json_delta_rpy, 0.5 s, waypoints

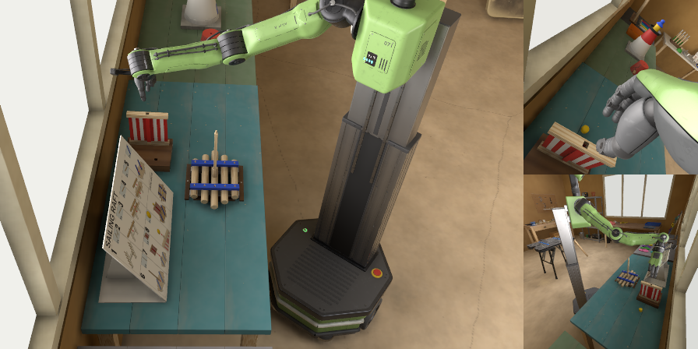R 386 -657 262, -2 -1 -100, -80 -60 2, 32, tips 15 23 125, 24 70 125, 6 70 126, -10 40 66. Base. Camera 1448 449 1482, -60 -35 -72, -58 81 8

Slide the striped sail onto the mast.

{"arm": {"position": {"x": -0.9, "y": 0.3, "z": -52.9}, "rotation": {"roll": 0.0, "pitch": 0.1, "yaw": 0.1}, "thumb": {"thumb_x": 0.2, "thumb_y": -0.1, "thumb_z": 0.0}, "index": {"index_x": 0.0, "index_y": 0.1, "index_z": 0.0}, "middle": {"middle_x": 0.0, "middle_y": 0.1, "middle_z": 0.0}, "ring": {"ring_x": 0.0, "ring_y": 0.5, "ring_z": -0.5}}}
